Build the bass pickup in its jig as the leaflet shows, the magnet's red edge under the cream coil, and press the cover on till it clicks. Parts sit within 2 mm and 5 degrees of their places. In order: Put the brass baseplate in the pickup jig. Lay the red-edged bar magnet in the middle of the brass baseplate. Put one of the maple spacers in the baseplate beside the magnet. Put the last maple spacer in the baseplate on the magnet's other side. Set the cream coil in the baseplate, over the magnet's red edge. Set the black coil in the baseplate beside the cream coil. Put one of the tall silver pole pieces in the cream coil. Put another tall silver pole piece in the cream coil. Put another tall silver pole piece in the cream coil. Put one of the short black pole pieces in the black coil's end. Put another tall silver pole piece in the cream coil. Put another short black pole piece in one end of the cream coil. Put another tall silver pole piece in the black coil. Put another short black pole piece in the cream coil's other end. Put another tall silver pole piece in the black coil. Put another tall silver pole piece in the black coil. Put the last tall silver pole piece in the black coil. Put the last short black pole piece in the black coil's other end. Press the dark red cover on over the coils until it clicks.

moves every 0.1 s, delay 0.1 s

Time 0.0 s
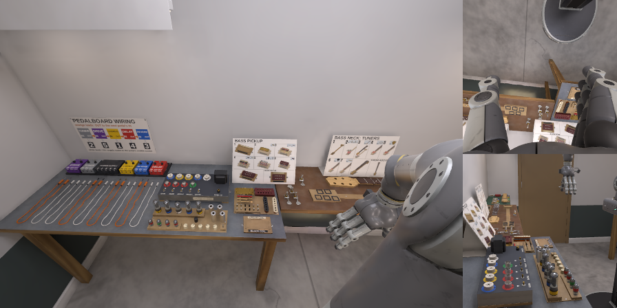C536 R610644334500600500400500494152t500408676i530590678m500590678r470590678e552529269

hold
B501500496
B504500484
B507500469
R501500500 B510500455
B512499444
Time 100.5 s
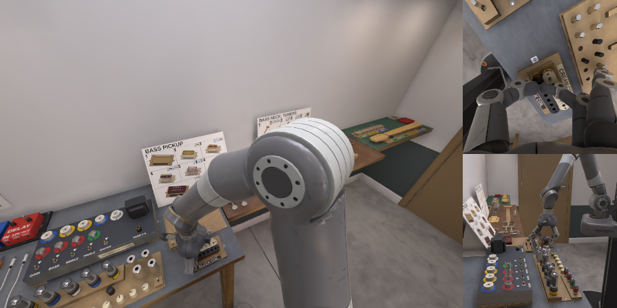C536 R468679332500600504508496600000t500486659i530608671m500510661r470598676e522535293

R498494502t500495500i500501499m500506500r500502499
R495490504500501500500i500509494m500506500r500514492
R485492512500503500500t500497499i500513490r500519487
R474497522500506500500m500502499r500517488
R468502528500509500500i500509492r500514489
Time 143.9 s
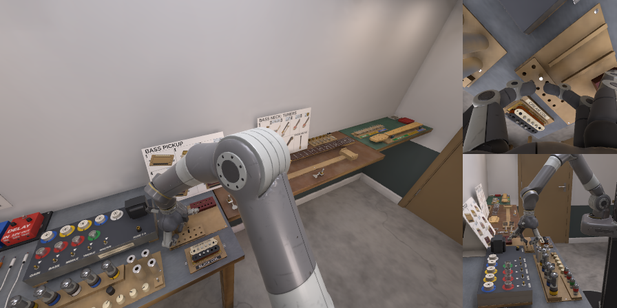C536 R445678355501600503525497597012t500481658i530621660m500516660r470622660e509547310

R500505500i500503497
Ri500503497
hold
Ri500503497
Ri500503497
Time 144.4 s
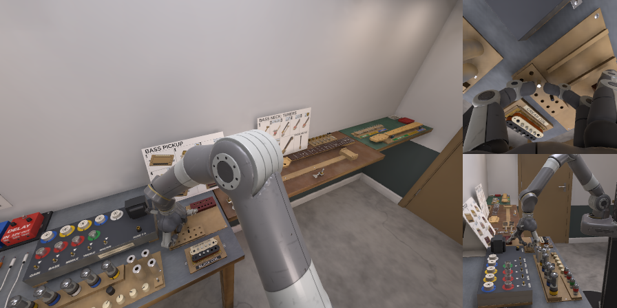C536 R444680355501600503525497597012t500481658i530617663m500516660r470622660e507549311

Ri500503497
Rt500504500i500508493m500496500r500503497
Rt500505500m500495500
Rt500505500m500495500
Rt500504500m500495500
Rt500504500m500495500
Rt500499500m500499500
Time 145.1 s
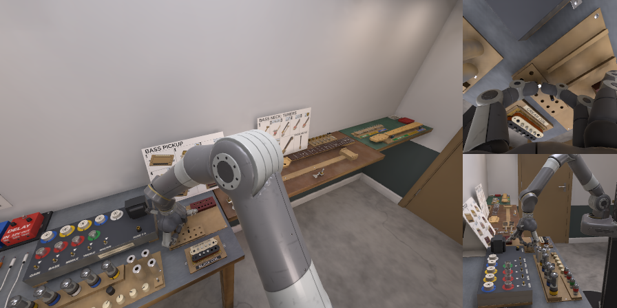C536 R444680355501600503525497597002t500486658i530622659m500511661r470621660e508549311

R500500500t500501498i500501499m500497497r500502498
Ri500498502m500496497r500498501
Rt500502498i500495504r500496503
Rt500504498i500493505m500495497r500495504
R500499500i500493506r500496503
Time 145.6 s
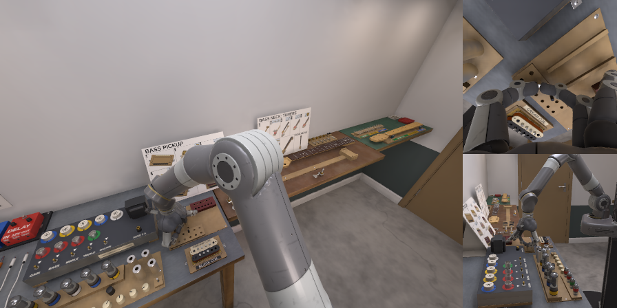C536 R444680355501600503525497597001t500486658i530617664m500510660r470614666e508549311

R500495500i500495503r500497502
R500491500i500498501r500497502
R500489500i500496503
R501487499i500493504
R508483496500499499500i500495503r500502499
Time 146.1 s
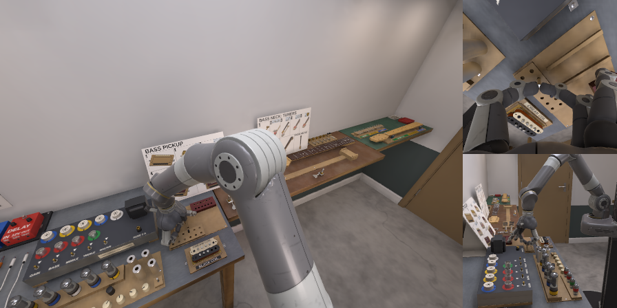C536 R444676355500600504525496597001t500486658i530609670m500510660r470606671e509547309

R516479493500498499500
R529484488500496500500i500497501
R541491483500494500500
R546495480499493500500i500496502
R546496479499493500500i500495502
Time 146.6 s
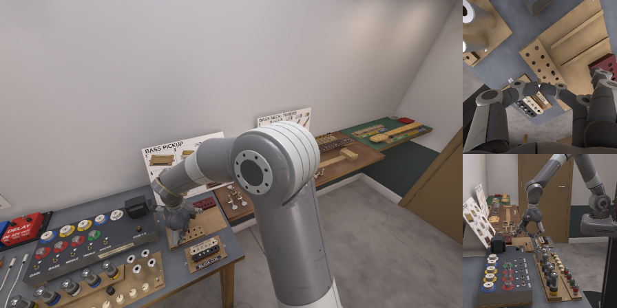C536 R459669349500600504518496598001t500486658i530601674m500510660r470608670e521537297

R543498481500494499500
R538498483500495499500
R531500487499497500500i500497501
R524503490499498500500
R513506494
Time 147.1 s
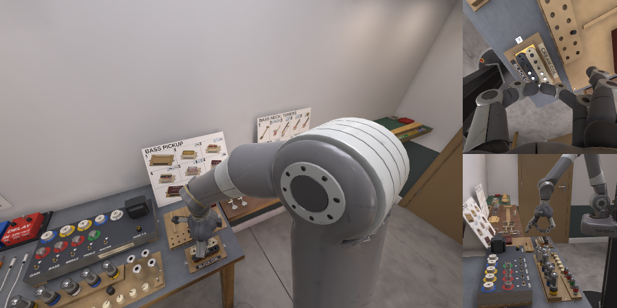C536 R480668340499600504509496600001t500486658i530595676m500510660r470608670e529531283

R504507498
R501505500
hold
R500500500
hold
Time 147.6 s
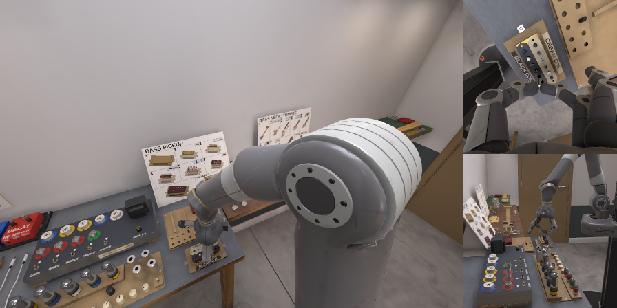C536 R482670339500600504508496600001t500486658i530594676m500510660r470608670e529532284

hold
hold
R500503500498500499500
R499507501497500498500
R499508502
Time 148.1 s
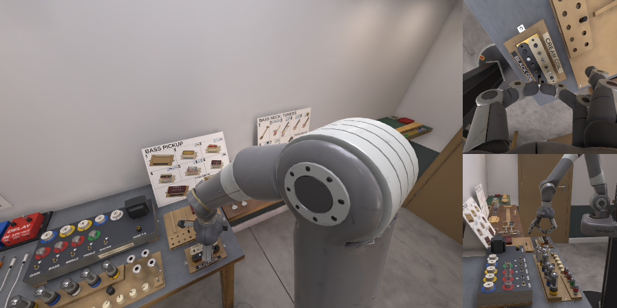C536 R482671339501600502508498600001t500486658i530594676m500510660r470608670e528533288

R500506501
R501504500
R500503500
R500503500
R500502499
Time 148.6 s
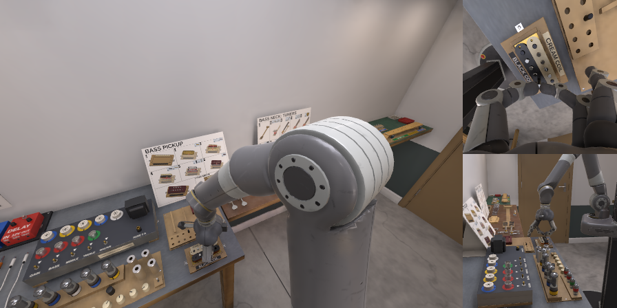C536 R482674339502600501508499600001t500486658i530594676m500510660r470608670e528533290

hold
R500500500
hold
hold
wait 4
R500503500
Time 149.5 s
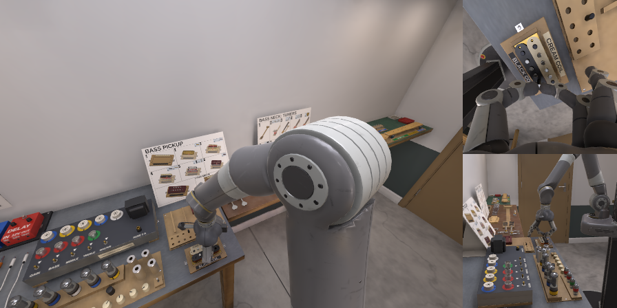C536 R482675339502600501508499600001t500486658i530594676m500510660r470608670e528533290

R500507500
R500508500
R500506500
R500503500
R500501500
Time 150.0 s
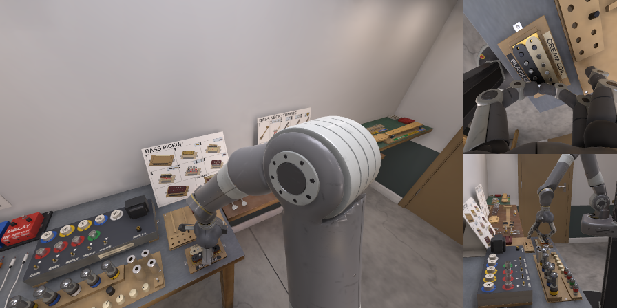C536 R482678339502600501508499600001t500486658i530594676m500510660r470608670e527534293

hold
hold
hold
R500501500t500502499m500497499
Rt500501500m500499500
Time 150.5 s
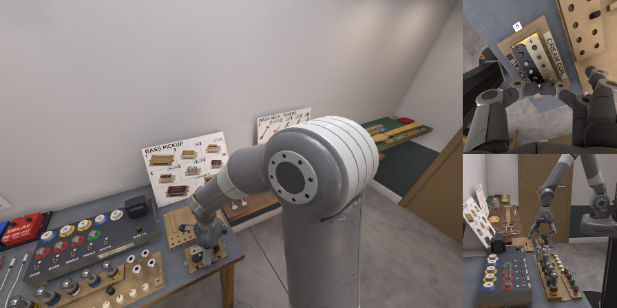C536 R482678339502600501508499600001t500486658i530594676m500510660r470608670e527534293

Rt500498500m500502500
R500498500t500497500m500503500
R499494502t500495500i500502499m500506500r500501499
R495490504500501500500i500515492r500508494
R485493511500508500500i500520489m500504500r500509493
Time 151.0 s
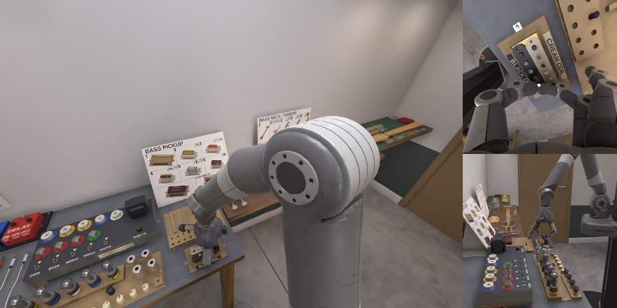C536 R481676340502600501508499600008t500483658i530595676m500514660r470608670e527534292

R476498519500516500500i500517490r500511492e491508519
R469502525501524500500i500514490r500510492
R467503526502530500500i500512491
R468503525502530500500r500504496
R470504524502527500500i500505496r500502498
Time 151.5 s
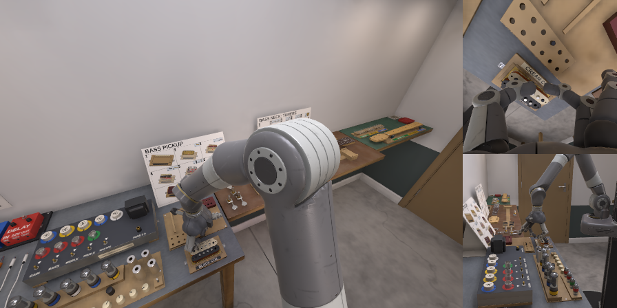C536 R468676350502600501543498590012t500481658i530620661m500517660r470623659e520539301

R473506521502520501500r500502498
R478507517501513501500r500504496
R487509510501506501500
R496510504
Rr500504496
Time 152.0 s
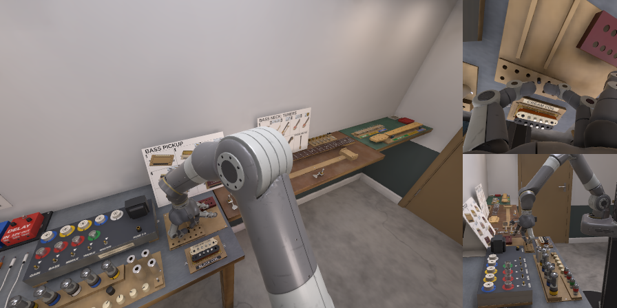C536 R455680360503600502570497571012t500481658i530624657m500517660r470622659e510547309

R500501500
R500500500
hold
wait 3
Rt500505500m500495500r500503497
hold
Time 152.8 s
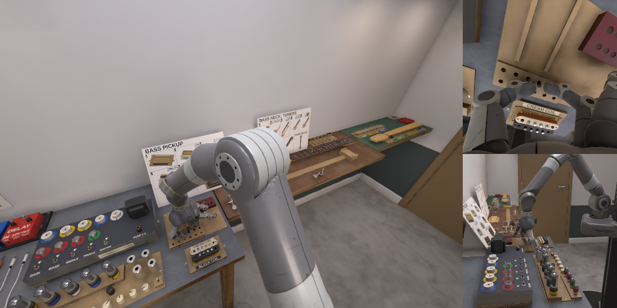C536 R455681360502600503570496571012t500481658i530624657m500516660r470622660e509547309

Rm500495500
Rt500504500m500495500
Rt500504500m500495500
Rm500496500
Rt500500499m500498498r500503497
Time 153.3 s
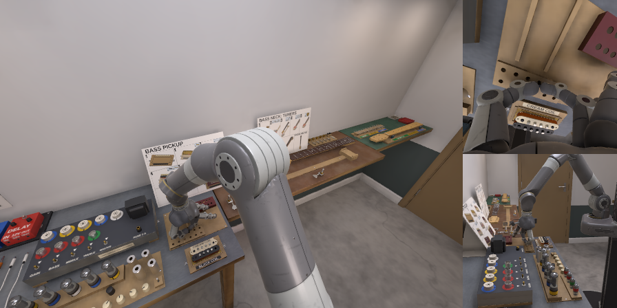C536 R455681360502600503570496571001t500486658i530624657m500510661r470621660e509547309

Rt500502497i500497503m500495496r500500499
R500498500i500493506m500494496r500495504
R500494500t500504498i500493506r500493505
R500490500i500492506r500494504
R500488500i500492506r500497502
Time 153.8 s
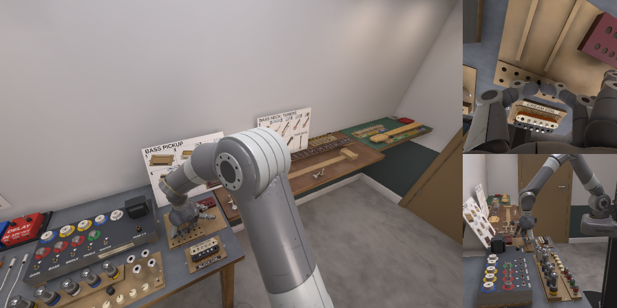C536 R455680360502600503570496571001t500486658i530619662m500510660r470613667e510546309

R504484498500498500500i500492506r500501500
R510480494500494500500i500492505r500502499
R519481488500487500500i500492505
R528488481499479499500
R533494478499475499500i500494504
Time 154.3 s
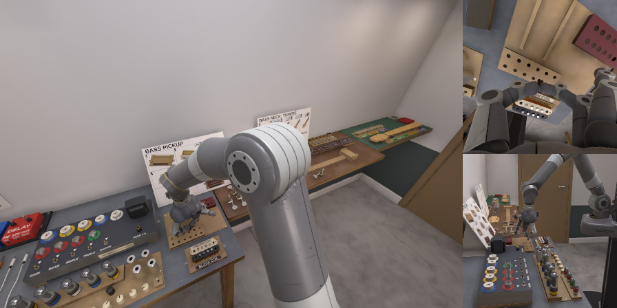C536 R459671358502600504562496578000t500486658i530607671m500510660r470608670e515541302

R535497478500473500500
R534497478500474500500
R532497479499478499500i500500499
R528499481499483499500
R524502485499490500500i500500499
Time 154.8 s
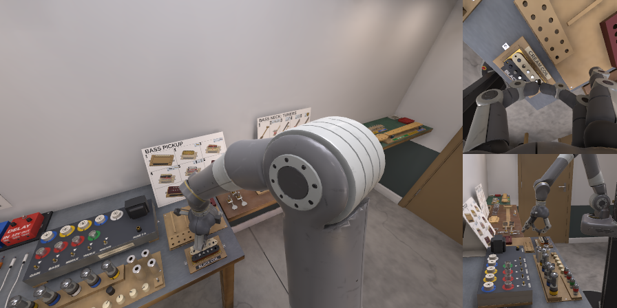C536 R479668345500600504515496599000t500486658i530601674m500510660r470608670e529532287

R517504489499495500500i500496502
R508507495i500494503
R502507498
hold
R500500500
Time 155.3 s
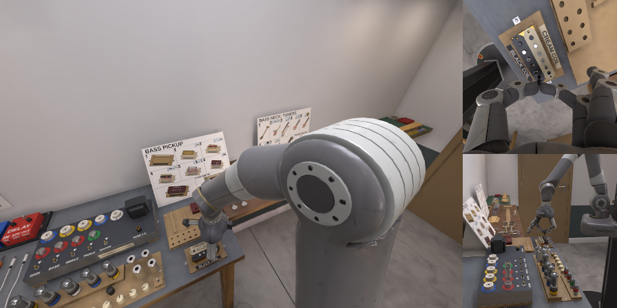C536 R486671340500600503508497600000t500486658i530596676m500510660r470608670e530532285

hold
hold
hold
hold
R500503501499500499500
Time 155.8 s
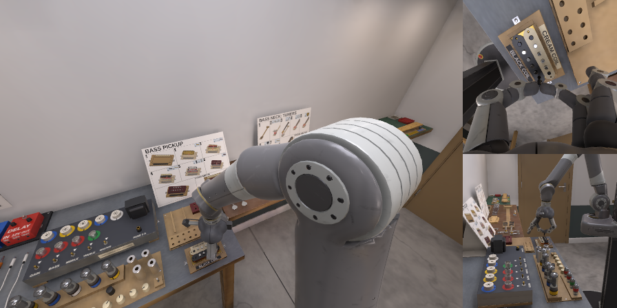C536 R485671341500600503508497600000t500486658i530596676m500510660r470608670e530532285

R500507501498500499500
R500507501498500499500
R500505501
R500504500
R500504500
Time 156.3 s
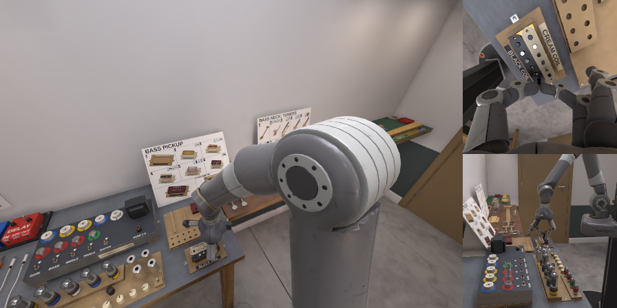C536 R485674341502600501508499600000t500486658i530596676m500510660r470608670e529533289

R500503500
R500502500
hold
hold
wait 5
R500503500
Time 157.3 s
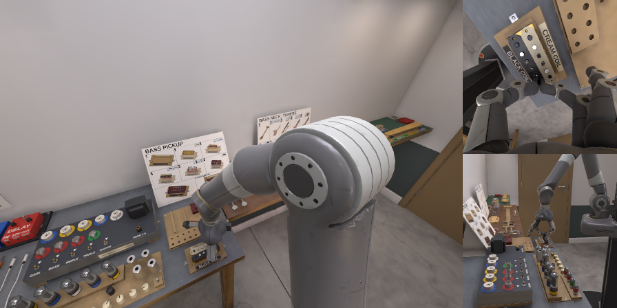C536 R485675341502600501508499600000t500486658i530596676m500510660r470608670e528533290

R500507500
R500507500
R500505500
hold
R500501500
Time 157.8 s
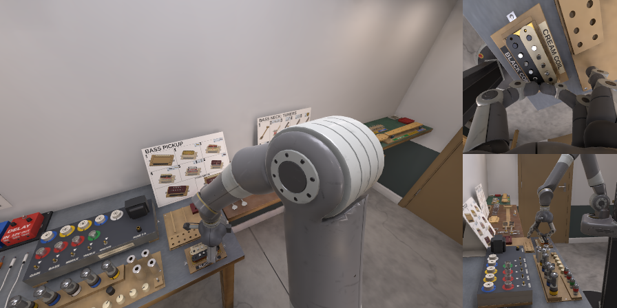C536 R485678341502600501508499600000t500486658i530596676m500510660r470608670e528534292

hold
hold
R500501500t500503498i500499500m500496499
Rt500501499m500499499
Rt500499500i500501500m500501500
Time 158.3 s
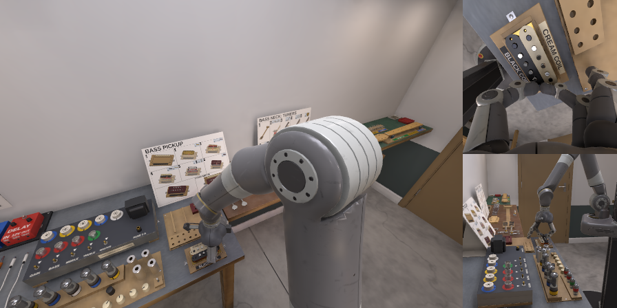C536 R485679341502600501508499600000t500486658i530595676m500510660r470608670e527534293

R500498500t500497500i500501500m500502500
R500493502t500496500m500504500
R498489506500499500500t500496500i500512494m500506500r500507495
R494489517500493500500t500497500i500517490r500508494
R491490528500485500500i500520487
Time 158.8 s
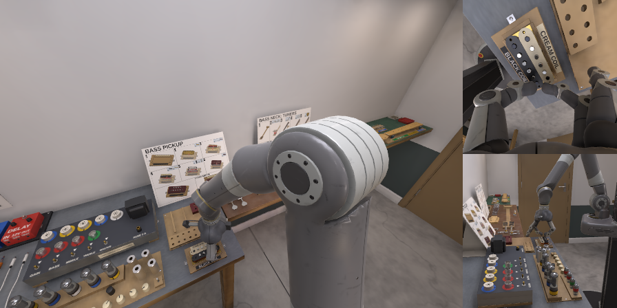C536 R484675343501600501506499600009t500482658i530602673m500514660r470611668e528534292

R489493533500474500500i500517488r500505496
R488494533500464500500i500512491r500505496e504511526
R489495531500460500500i500507494
R490495530500459500500i500503497r500505496
R490496528500457500500r500505496
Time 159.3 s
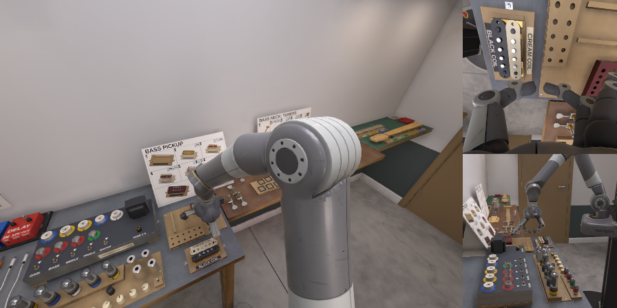C536 R478672360501600501447499585012t500481658i530623659m500516660r470616665e529538303

R490496527500457500500i500504496r500505496
R490496527500457500500i500503497r500505496
R490495528500457500500r500505495
R490495529500458500500
R490496530500459500500i500503497r500504496
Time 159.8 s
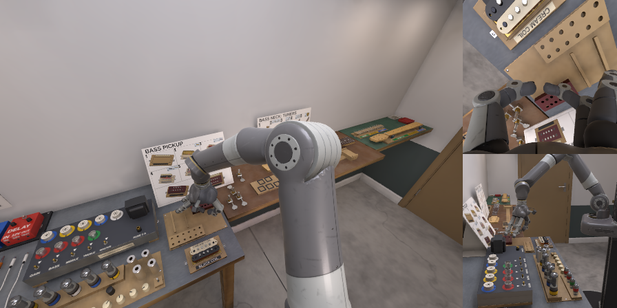C536 R472668378500600501400500509012t500481658i530620662m500516660r470621660e532548319

R489496531500462500500r500503497
R489495531500467500500i500503497r500503497
R490497529500478500500i500503497
R490499526500488500500i500506494r500503497
R493504517501495500500r500503497
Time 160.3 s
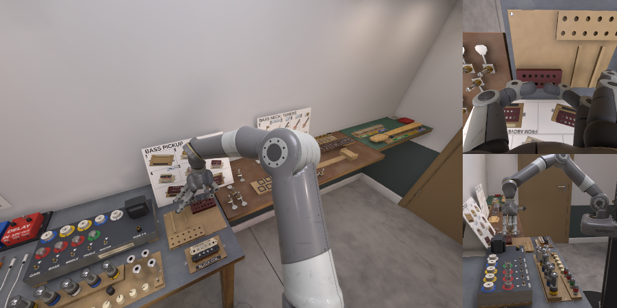C536 R466667393500600500409500459012t500481658i530617663m500516660r470619662e532557329

R497507508r500503497
R500504503r500506494
hold
R500501499
hold
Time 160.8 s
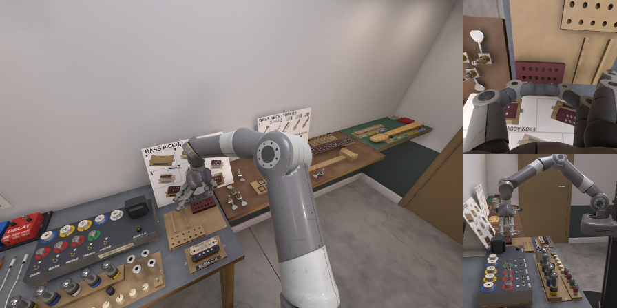C536 R465669396500600500410500457012t500481658i530619662m500516660r470619662e530561332

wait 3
R500501501t500496500m500504500
R501502501t500488500m500513500
R501503500t500481502m500520504
R500504500t500481510m500525517
R500505500t500473517m500527517
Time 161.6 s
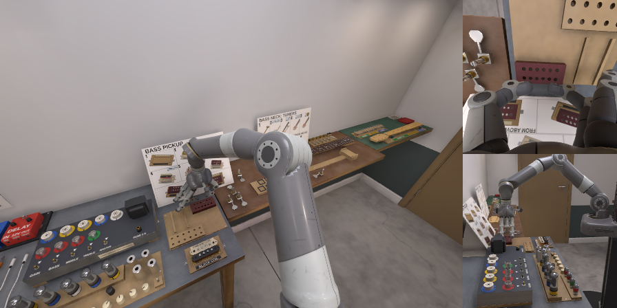C536 R465670396500600501410500457040t500469659i530619662m500531663r470619662e530561333

R500505500t500472515m500522510
R500504499t500470508m500525503
R500504500t500474503m500524501
R500504500t500482499
R500504500t500491499
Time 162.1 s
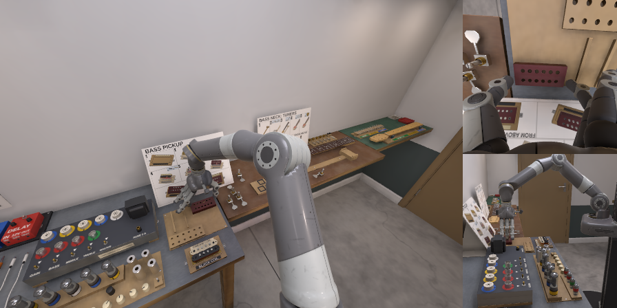C536 R465673396500600500410500457121t500427677i530619662m500572679r470619662e529562333

R500504500t500495500
R500505500t500497500
R500508500t500499500
R500510500e502506505
R500510500
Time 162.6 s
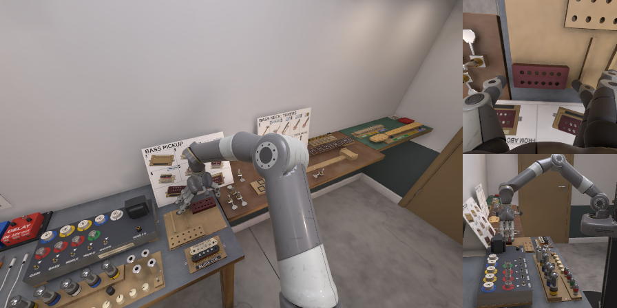C536 R465675397500600500410500457132t500421676i530619662m500576678r470619662e529563334

R500509500
R500507500
R500505499
hold
hold
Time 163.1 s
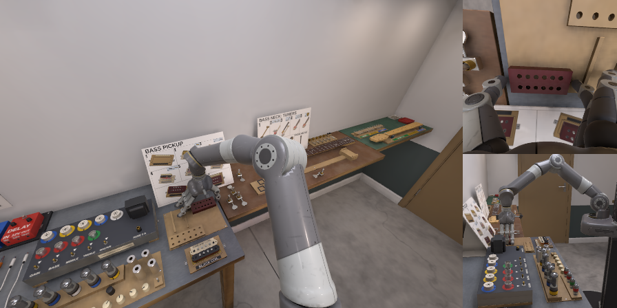C536 R465680396500600500410500457131t500421676i530619662m500576678r470619662e529565336

R500500500
hold
Rt500505500m500497500
Rm500496500
Rt500505500m500496500
Rm500496500
Rt500502500m500496500
Rt500502500m500496500
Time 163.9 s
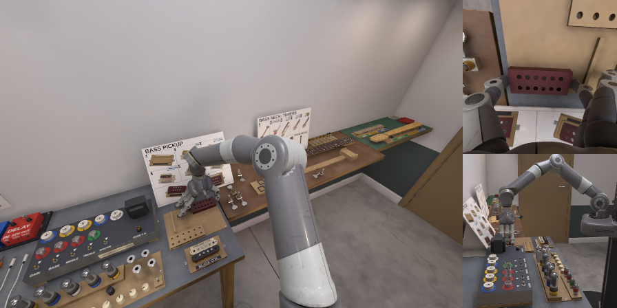C536 R465680396500600501410500457119t500427676i530619662m500570678r470619662e529565336

Rt500503500m500496500
Rt500499500m500498500
Rt500504501i500504496m500492501r500504496
Rt500508501i500499500m500486501r500499500
Rt500510501i500496503m500484501r500496503
Rt500512501i500495504m500484501r500495504
R501499500i500496503m500484501r500496503
R501495499
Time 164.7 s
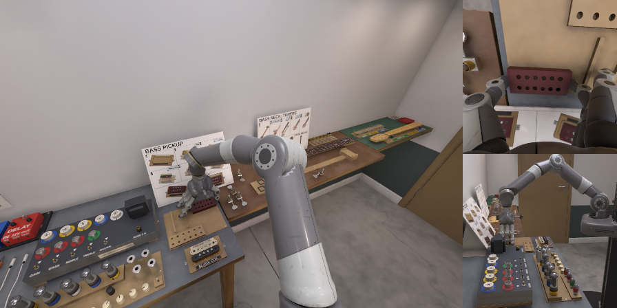C536 R465680396500600501410500457116t500428676i530611668m500567678r470611668e529565336

R501490496i500498501m500483501r500498501
R502488484
R505489471i500498501r500498501
R507490460i500496503r500496503
R508491452i500495503r500495503
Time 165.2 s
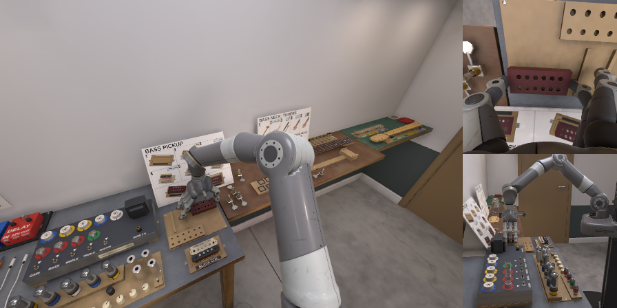C536 R466676389500600501410500457116t500428676i530608670m500567678r470608670e532559331

R509491449i500497502r500497502
R508491449i500501499r500501499
R508491449i500500499r500500499
R508492449
R508493452i500496502r500496502
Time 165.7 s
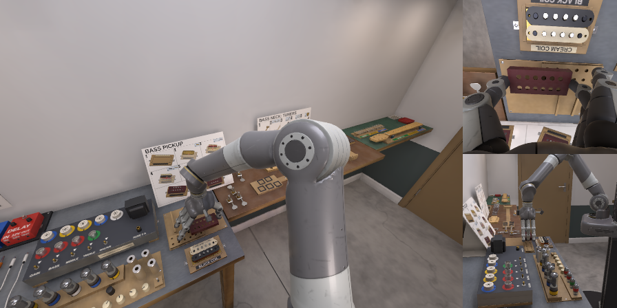C536 R472670359500600501410500457116t500429676i530604672m500567678r470604672e536541309

R507494458i500493503r500493503
R506497466e503489477
R504501474e502493486
R502505485i500497502r500497502
R500508495
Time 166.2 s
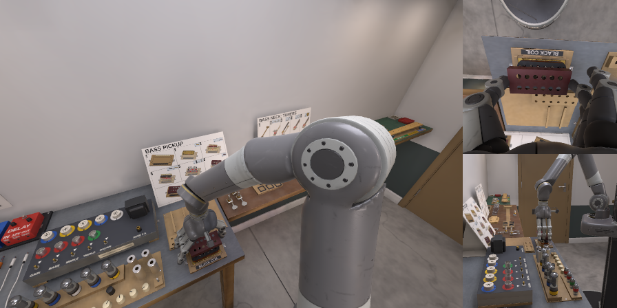C536 R475669340500600501410500457116t500428676i530597675m500567678r470597675e537535297

hold
hold
hold
R500500500
hold
